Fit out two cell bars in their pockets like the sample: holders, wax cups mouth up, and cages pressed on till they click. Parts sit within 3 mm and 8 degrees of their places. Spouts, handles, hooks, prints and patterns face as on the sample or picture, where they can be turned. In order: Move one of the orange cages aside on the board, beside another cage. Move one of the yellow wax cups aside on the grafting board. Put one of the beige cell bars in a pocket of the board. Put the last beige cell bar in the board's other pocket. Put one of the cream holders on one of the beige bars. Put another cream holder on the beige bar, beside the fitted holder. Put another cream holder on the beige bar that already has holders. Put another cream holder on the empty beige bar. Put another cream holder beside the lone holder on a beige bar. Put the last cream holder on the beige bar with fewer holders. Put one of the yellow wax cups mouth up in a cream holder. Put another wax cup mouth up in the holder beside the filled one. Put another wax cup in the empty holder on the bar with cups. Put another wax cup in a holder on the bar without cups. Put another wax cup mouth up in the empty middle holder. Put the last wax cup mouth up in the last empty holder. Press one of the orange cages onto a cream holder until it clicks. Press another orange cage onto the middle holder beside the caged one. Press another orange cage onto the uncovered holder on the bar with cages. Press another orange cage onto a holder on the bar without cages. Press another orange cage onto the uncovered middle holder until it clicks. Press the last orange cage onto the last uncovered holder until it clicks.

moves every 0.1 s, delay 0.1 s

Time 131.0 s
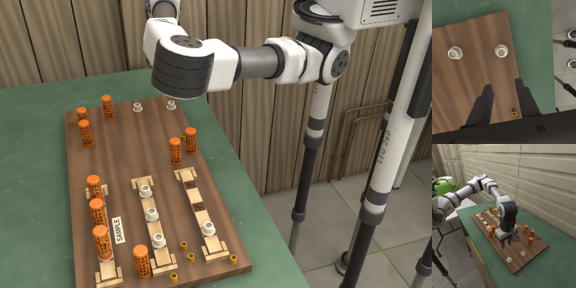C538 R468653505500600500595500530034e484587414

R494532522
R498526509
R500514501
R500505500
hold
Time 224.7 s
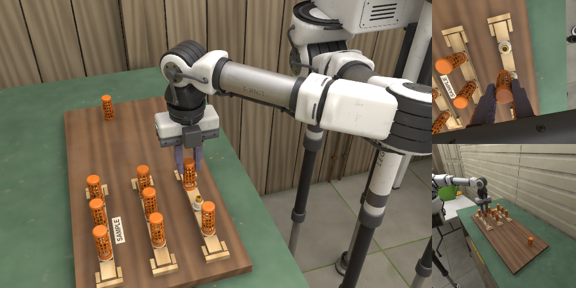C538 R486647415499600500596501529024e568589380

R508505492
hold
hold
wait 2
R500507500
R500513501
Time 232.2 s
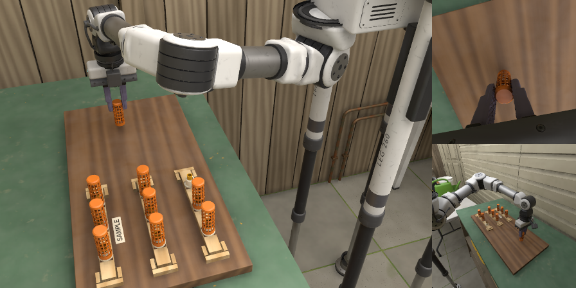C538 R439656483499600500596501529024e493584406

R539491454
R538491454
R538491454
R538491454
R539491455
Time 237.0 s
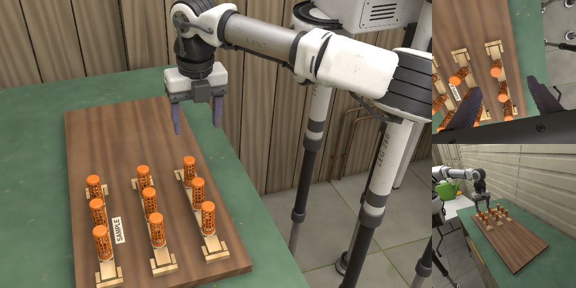C538 R490630431499600500595501530077e568578384

R508505503
hold
hold
hold
hold
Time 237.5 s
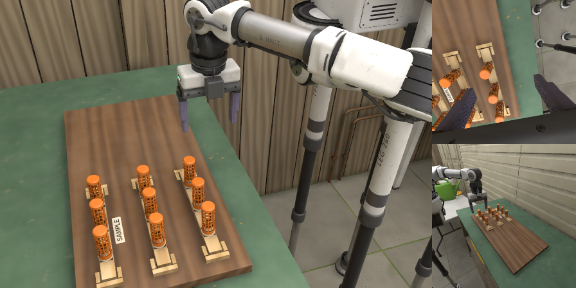C538 R494631433499600500596500530090e571578384

hold
hold
hold
hold
hold
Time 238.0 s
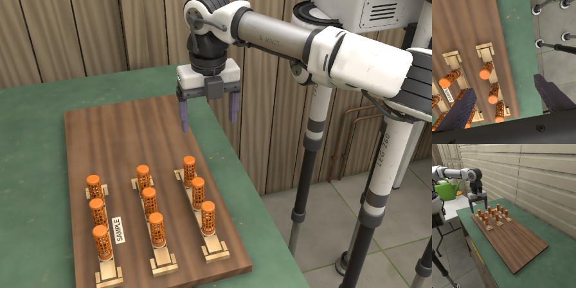C538 R494631433500600500596500530090e571578384

done
